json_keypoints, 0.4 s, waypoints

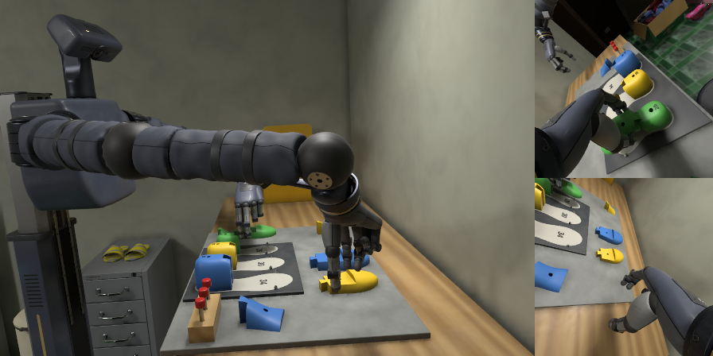R 671 -408 137, 0 0 -100, 42 91 0, 68, tips 15 5 125, 24 88 126, 7 88 125, -10 40 66, -21 39 59. L 454 7 81, 3 -1 -100, -9 100 -1, 41, tips 16 -18 124, 24 -72 125, 6 -75 126, -10 -42 56, -22 -41 51. Camera 608 -1006 402, -8 98 -17, 100 7 -6
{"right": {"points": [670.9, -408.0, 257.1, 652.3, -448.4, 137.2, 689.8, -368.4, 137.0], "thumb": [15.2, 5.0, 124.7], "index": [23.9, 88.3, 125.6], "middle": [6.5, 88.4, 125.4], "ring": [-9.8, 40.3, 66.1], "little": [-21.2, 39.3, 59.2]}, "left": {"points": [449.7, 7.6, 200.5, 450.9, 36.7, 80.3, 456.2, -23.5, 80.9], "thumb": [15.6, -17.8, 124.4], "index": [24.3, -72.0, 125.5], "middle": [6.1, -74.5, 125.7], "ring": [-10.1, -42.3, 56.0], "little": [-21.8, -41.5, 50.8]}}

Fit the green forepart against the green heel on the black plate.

{"right": {"points": [670.6, -408.2, 257.4, 652.0, -448.6, 137.5, 689.5, -368.6, 137.3], "thumb": [15.1, 5.2, 124.7], "index": [24.0, 87.7, 125.6], "ring": [-9.9, 40.4, 65.3], "little": [-21.7, 39.3, 58.6]}, "left": {"points": [449.8, 7.2, 190.9, 452.0, 29.1, 70.7, 455.9, -16.4, 71.2], "thumb": [18.2, -53.9, 112.5], "index": [21.7, -54.0, 120.5], "middle": [5.6, -54.7, 119.2], "ring": [-10.6, -41.8, 56.6], "little": [-21.4, -41.5, 50.7]}}
